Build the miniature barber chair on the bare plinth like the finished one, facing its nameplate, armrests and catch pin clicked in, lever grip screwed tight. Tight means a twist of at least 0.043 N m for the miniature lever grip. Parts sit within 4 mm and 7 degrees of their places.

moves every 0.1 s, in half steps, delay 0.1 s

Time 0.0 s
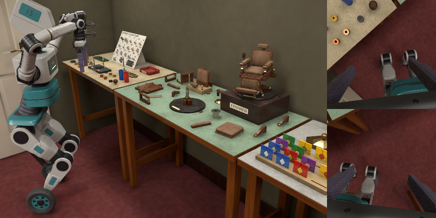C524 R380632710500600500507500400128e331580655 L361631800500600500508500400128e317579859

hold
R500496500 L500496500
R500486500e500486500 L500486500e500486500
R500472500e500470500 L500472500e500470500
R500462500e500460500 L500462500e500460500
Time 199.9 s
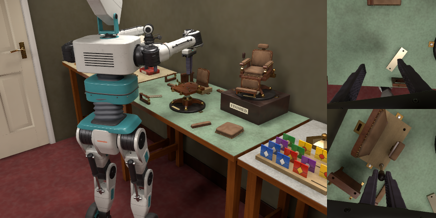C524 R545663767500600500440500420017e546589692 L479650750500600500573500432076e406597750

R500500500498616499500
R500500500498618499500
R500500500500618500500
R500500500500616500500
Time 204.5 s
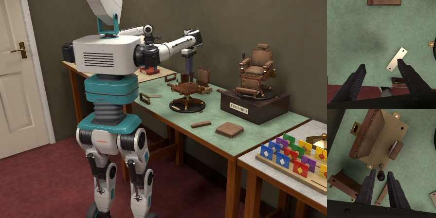C524 R545663767500600500453500411027e546589692 L479650750500600500573500432076e406597750

R500500500500382500500
R500500500500382500500
R500500500500384500500
R500500500500384500500
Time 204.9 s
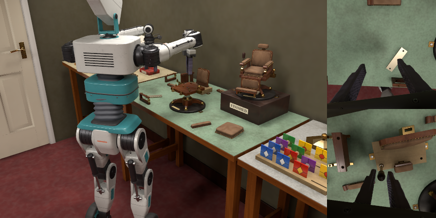C524 R545663767500600500539500408027e546591692 L479650750500600500573500432076e406597750

R500500500500384500500e499496502
R500500500500392500493
R500500500500432500500
R500502500498476499493
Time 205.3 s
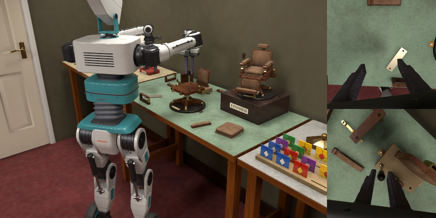C524 R545663767500600500595500469027e546591692 L479650750500600500573500432076e406597750

R500500500498496499500
hold
R500500500500500500493
hold
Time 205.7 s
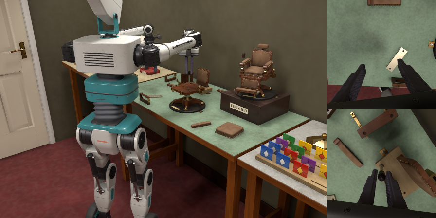C524 R545663767500600499598500480020e546591692 L479650750500600500573500432076e406597750

R500500500500500500493
hold
R500500500500500500493
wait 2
R500500500500548500500
R500500500500596500500
R500500500500612500500
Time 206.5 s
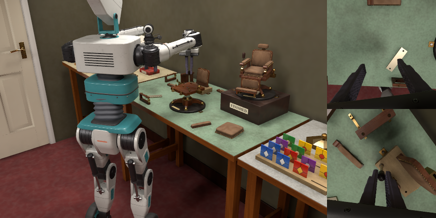C524 R545663767500600499594500466017e546591692 L479650750500600500573500432076e406597750

R501500498500612500500
R501500498500614500500
R500500500498614499500
R500500500498614499500e496490502
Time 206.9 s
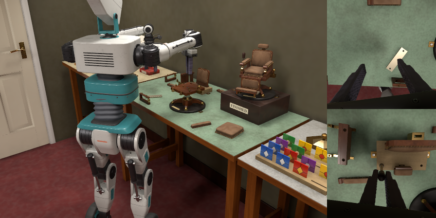C524 R545663767499600500536500407017e546591692 L479650750500600500573500432076e406597750

R500500500498614499500
R501500498500614500500
R501500498500612500500
R501500498500612500500
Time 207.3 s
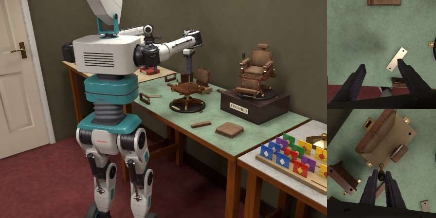C524 R545663767500600500453500412017e546589692 L479650750500600500573500432076e406597750

R498500499500614500500
R499500502500616500500e497490500
R500500500500616500500
R500500500500616500500
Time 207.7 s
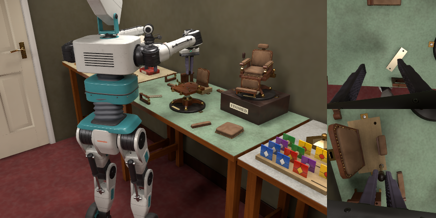C524 R545663767500600500403500477018e546588692 L479650750500600500573500432076e406597750

R500500500500614500500
R500500500498614499500
R500500500498614499500
R500500500500614500500e496486502
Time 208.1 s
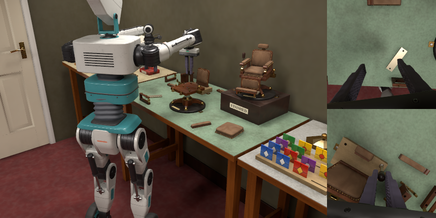C524 R545663767500600500419500559018e545587692 L479650750500600500573500432076e406597750

R500500500500616500500
R500500500498614499500
R501500498498614499500
R501500498500616500500
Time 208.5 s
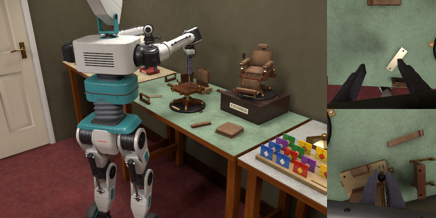C524 R544663767500600500491500600018e544585693 L479650750500600500573500432076e406597750

R501500498500612500500
R501500498500594500500
R498500499500572500500
R500500500500550500500
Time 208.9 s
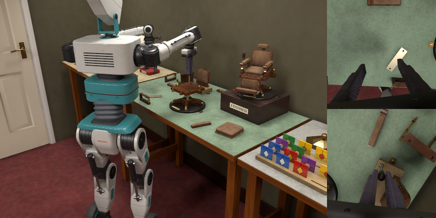C524 R545663767500600500565500576018e544584692 L479650750500600500573500432076e406597750

R500500500499532502500
R500498500500516500500
hold
hold
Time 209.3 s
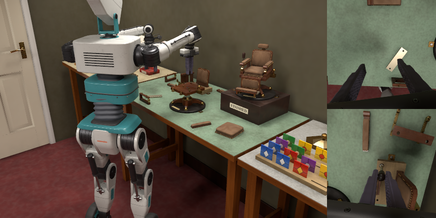C524 R545663767500600500583500556017e544583693 L479650750500600500573500432076e406597750

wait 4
R499496502
hold
R499496502500500500500
hold
R499496502500510500500
R499496502500530500500
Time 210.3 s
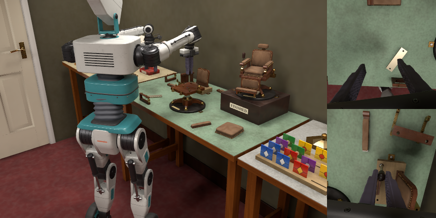C524 R545663767500600500583500556017e544583693 L479650750500600500573500432076e406597750

R500496500500532500500
R500498500500516500500
hold
R500498500500502500500
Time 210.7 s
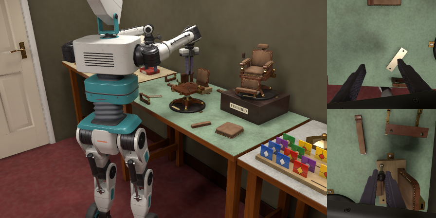C524 R545663767500600499591501542017e544583693 L479650750500600500573500432076e406597750

hold
hold
R500498500500500500510
hold
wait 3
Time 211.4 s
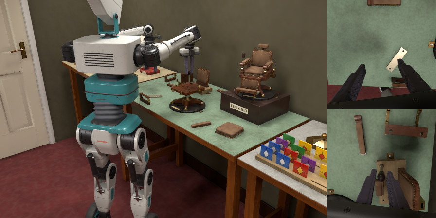C524 R545663767500600499591501541027e544583693 L479650750500600500573500432076e406597750

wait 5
R500502497
hold
hold
hold
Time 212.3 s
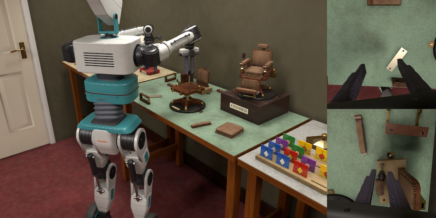C524 R545663766500600499591501541027e544583693 L479650750500600500573500432076e406597750

R500500500500460500500
R500500500500420500500e500498497
R500500500500406500500
R499500502500412500473
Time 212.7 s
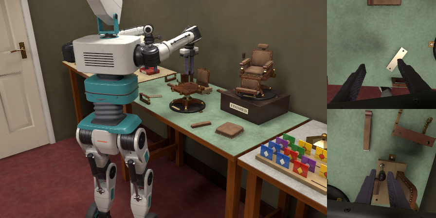C524 R545663766500600499575501566027e544583693 L479650750500600500573500432076e406597750

R500502500500444500500
hold
hold
hold
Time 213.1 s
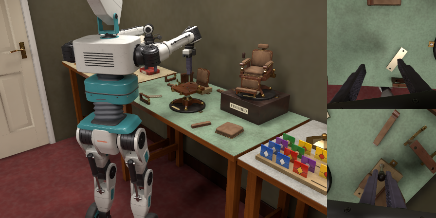C524 R545663766500600499541501591017e544584693 L479650750500600500573500432076e406597750

hold
R500490500
R500480500
R500470500
R498462496
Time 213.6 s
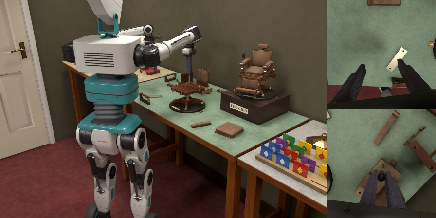C524 R545661766500600499541501591017e544583693 L479650750500600500573500432076e406597750

R493446475500498500500
R485430450
R480434429500498500500
R474448417499496502500
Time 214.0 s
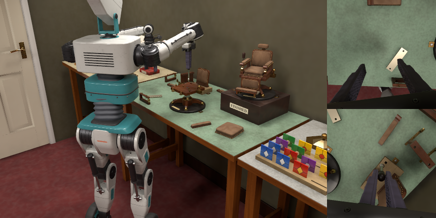C524 R543650761500600500541500591017e547577686 L479650751500600500573500432076e406597750

R471458411499496502500
R471462408499496502500
R472464407497496500500e525486426
R471464406497496500500e521490428
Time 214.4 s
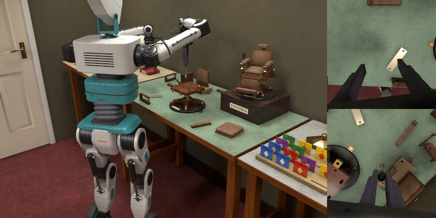C524 R537639743500600501538499593017e555572669 L479650750500600500573500432076e406597750

R471466406497496500500e519500429
R472470407e517508432
R472486407497496500500e517518435
R474504414e516526442
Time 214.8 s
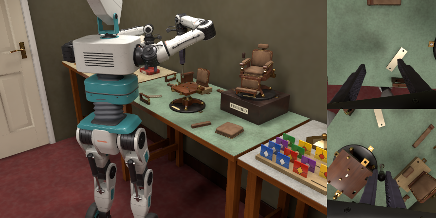C524 R530632722501600501536499593017e559572653 L479650750500600500573500432076e406597750

R484516446e510520464
R495520482
R498514499
R499506502499500502500
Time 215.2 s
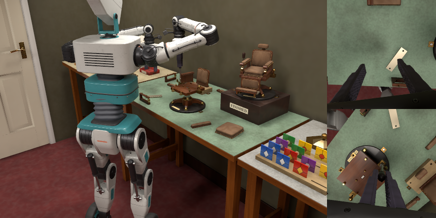C524 R527634710501600500534499594017e561576644 L479650750500600500573500432076e406597750

R500500500
hold
hold
hold
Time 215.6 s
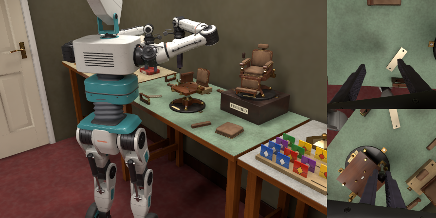C524 R527635710500600500534500594017e561576645 L479650750500600500573500432076e406597750

hold
R502498501
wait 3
R500504500500498500500
R500508503
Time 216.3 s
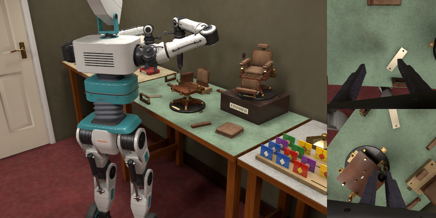C524 R527635711500600500534500594017e561576645 L479650750500600500573500432076e406597750

R500510503500498500500
R502510501
R500510500
R500510500
